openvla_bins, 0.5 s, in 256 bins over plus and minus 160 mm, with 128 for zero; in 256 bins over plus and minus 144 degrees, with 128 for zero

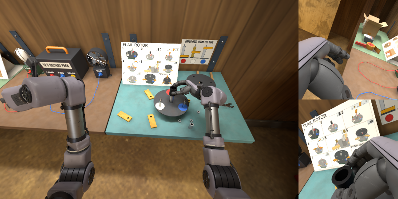R 140 -55 711, -86 22 45, 15 -75 65, 32, tips 15 23 124, 22 69 125, 5 70 125, -12 43 56, -28 40 51. L -434 -35 461, -36 -18 91, 90 -34 29, 96, tips 15 12 123, 26 -105 124, 5 -106 125, -16 -106 122, -40 -102 103. Base. Head 4 49. Camera 671, 0 -65 -76

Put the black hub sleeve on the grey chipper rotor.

128 148 152 127 133 124 45 128 119 131 128 132 130 128 132 130 128 128 128 128 128 128 128 128 128 128 128 128 255 128 128 128 128 128 128 128 128 128 128 128 128 128 128 128 128 128 128 128 128
